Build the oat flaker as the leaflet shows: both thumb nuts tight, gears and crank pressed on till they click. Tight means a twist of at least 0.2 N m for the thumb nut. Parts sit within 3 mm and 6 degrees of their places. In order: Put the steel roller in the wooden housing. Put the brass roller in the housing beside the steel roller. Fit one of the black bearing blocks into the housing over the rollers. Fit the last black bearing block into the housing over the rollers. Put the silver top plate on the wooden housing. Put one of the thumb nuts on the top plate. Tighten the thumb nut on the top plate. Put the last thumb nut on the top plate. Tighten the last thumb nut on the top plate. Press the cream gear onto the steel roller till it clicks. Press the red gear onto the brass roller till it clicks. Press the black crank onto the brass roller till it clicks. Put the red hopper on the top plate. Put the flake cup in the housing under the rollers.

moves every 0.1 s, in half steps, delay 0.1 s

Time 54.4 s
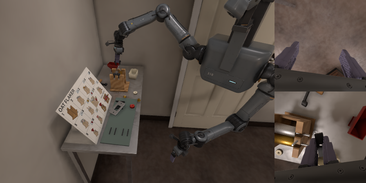C539 R461646533483598496473500596017e549556539 L572746377496600501587503550094e660687402

R513484441500542500500
R511512447500526500500
R509526465500516500500
R504522482500508500500
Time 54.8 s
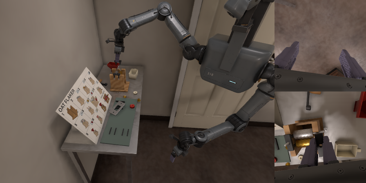C539 R464642521483599501505500600017e549554536 L572746377496600501587503550094e660687402

R500516494
R498512499
R500506500
hold
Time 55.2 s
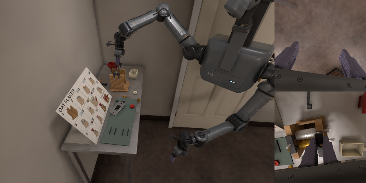C539 R464646518483599502508500600017e547556537 L572746377496600501587503550094e660687402

hold
hold
R497508501
R497516501
R500522500
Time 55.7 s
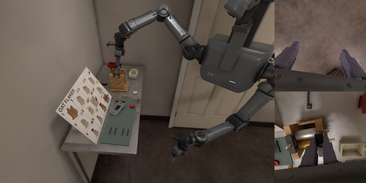C539 R464646518483599501508500600017e547556537 L572746377496600501587503550094e660687402

R500524500
R500524500
R500524500
R500522500
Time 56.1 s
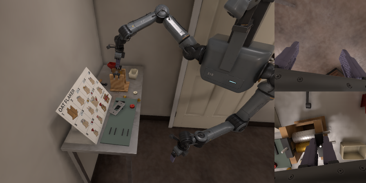C539 R464651518483599501508500600017e546558538 L572746377496600501587503550094e660687402

R500518500
R500512500
R500504500
hold
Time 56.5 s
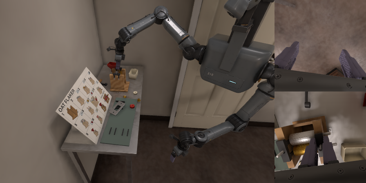C539 R464655518483599501508500600017e545560538 L572746377496600501587503550094e660687402

hold
R500500500500500500513
hold
hold
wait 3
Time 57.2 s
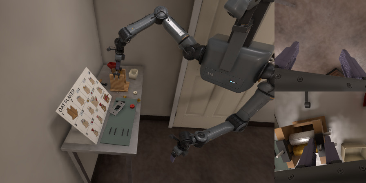C539 R464655518483599501508500600030e545560538 L572746377496600501587503550094e660687402

R501494498
R503480499
R502462490499496502540
R494448475499490504540
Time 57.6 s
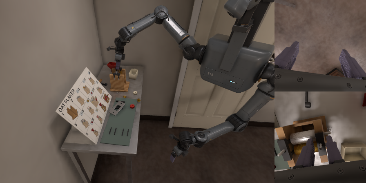C539 R464653518483599501508500600030e545559538 L572746377496600501587503550094e660687402

R483446453497480508528
R470454430496470511500
R470474413495464513500
R481496401495460515500
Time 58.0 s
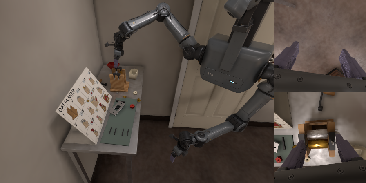C539 R461642508478597497493502600070e547555535 L572746377496600501587503550094e660687402

R496518399495458515500
R506534402495460515500
R515544407495462515500
R519548411495464513500
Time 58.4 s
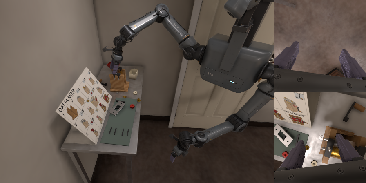C539 R459645486470594485463503593072e544557533 L572746377496600501587503550094e660687402

R523552413495464513500
R524556415495466513500
R526556418495468513500
R527556418494468511500
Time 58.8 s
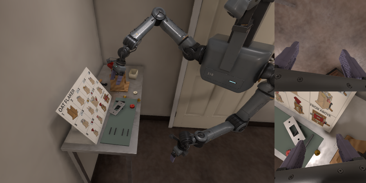C539 R464657467466590473439500579072e539562532 L572746377496600501587503550094e660687402

R527556420494468511500
R524554422496468511500e467524467
R519550430497472509500
R513544445497480508500
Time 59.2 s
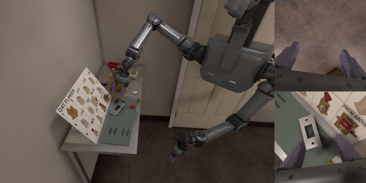C539 R470669449466586462422497562072e532568526 L572746377496600501587503550094e660687402

R507534464498488506500
R499522478499494504500
R496516488
R496512492498498499500
